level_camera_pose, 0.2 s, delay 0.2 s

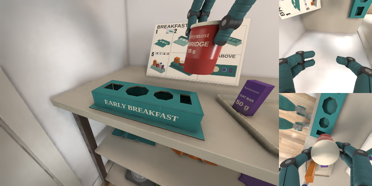R 131 -13 210, -1 100 1, -3 -1 100, 50, tips 0 -36 145, 12 32 146, -12 31 146. L -24 -266 411, -43 82 38, -44 18 -88, 49, tips 0 34 131, 12 -32 132, -12 -33 132. Base. Head 20 28. Camera 170, 0 47 88, 100 0 0
R533497302499600501497499600050t500500500i500500500m500500500 L494434353457582538456518412049t500500500i500500500m500500500 B500500500 E500500

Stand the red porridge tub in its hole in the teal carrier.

R504502307500600502530498595035t500524494i500479495m500482496 L494433353457582538456518412050t500500501m500499500 E501500
